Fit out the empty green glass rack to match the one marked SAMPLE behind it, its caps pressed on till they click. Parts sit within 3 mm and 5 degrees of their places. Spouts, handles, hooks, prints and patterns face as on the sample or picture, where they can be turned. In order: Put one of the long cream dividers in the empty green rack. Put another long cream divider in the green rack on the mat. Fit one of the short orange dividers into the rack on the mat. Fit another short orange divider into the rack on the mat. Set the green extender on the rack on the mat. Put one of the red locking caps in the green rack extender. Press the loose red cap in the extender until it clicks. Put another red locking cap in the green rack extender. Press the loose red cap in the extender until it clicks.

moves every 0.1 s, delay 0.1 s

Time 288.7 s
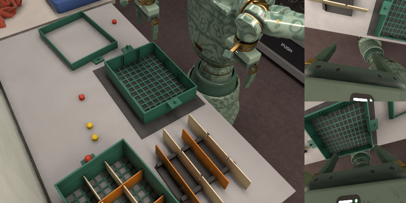C551 R495673479501600500452501588110e474619549 L569671414499600500451500587110e641624405

hold
B502504498
B507514495
R500500499 B511523491
B512524490
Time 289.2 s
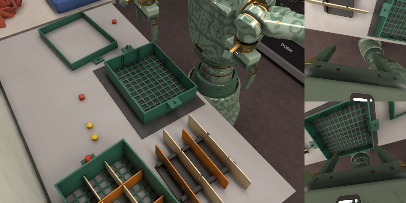C551 R495673477501600499453501588110e475619547 L568670411499600499452500588110e640624402

L501500499 B509517493
hold
hold
hold
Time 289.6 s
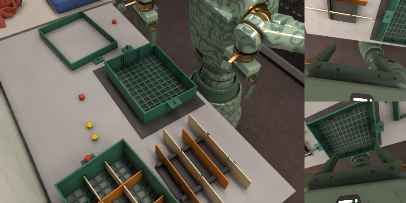C551 R494673471501600500454500589110e475619541 L566671404499600500454500589110e638624393

hold
hold
hold
hold
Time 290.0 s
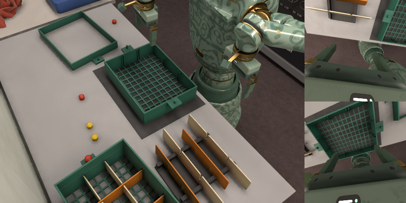C551 R494673471501600500454501589110e475619541 L566671404499600500454500589110e638624393

hold
L500501497500502501500
L500502493501505501500e502506499
L499504489501509502500e503508499
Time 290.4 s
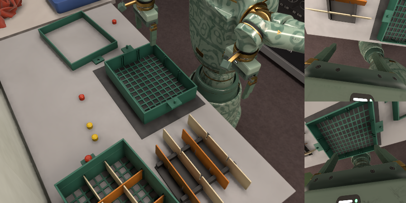C551 R494673471501600500454501589110e475619541 L566671403498600500456499590110e638625393

L498506485501513503500e504512498
L498509481501517504500e504516497
L498512478501520504500
L497516477500523504500
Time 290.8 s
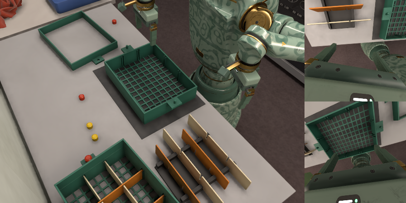C551 R494673471501600500454501589110e475619541 L565674395494600503477495597110e640630392

L495519476499526503500e499523493
L494521476498529503500e495525492
L494523477498531502500e493523492
L493524478497532501500e489521491
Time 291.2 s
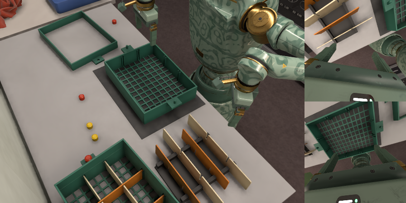C551 R494673471501600500454501589110e475619541 L563683385490599506518496598110e639640389

L492523480496532500500e488518491
L492522482496531499500e487513491
L493519484496528498500e487510492
L494516486496525497500
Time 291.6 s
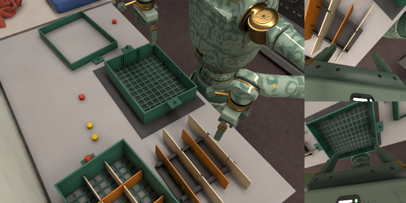C551 R494673471501600500454501589110e475619541 L559693376494600505562500579110e634648385

L495513488496521497500
L496509491496517498500
L498506494497511499500
L499503497499506499500
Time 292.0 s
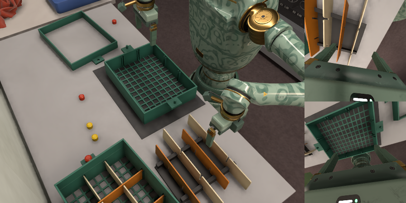C551 R494673471501600500454501589110e475619541 L557699371499600500582501557110e629651383

hold
hold
hold
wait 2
L501499500
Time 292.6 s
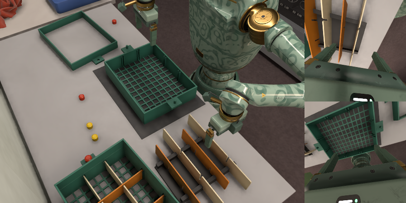C551 R494673471501600500454501589110e475619541 L557699370499600500584501554110e628652383

hold
L501499501
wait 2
L500509500500500500460
L500518501500500501460
L500519501500500501460
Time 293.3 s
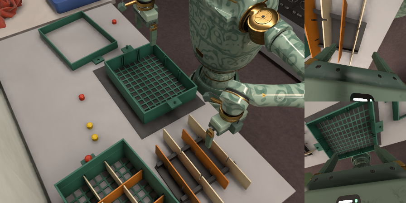C551 R494673471501600500454501589110e475619541 L557701370499600500584501554102e628652383

L501516501500500500460
L500512501500500500468
L500507500
L501503500
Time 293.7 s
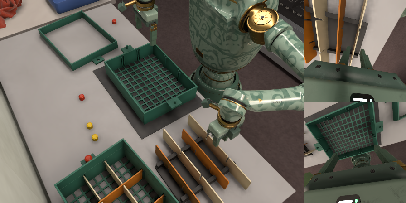C551 R494673471501600500454501589110e475619541 L557708371499600500584501555030e629652383

hold
hold
hold
L500508501
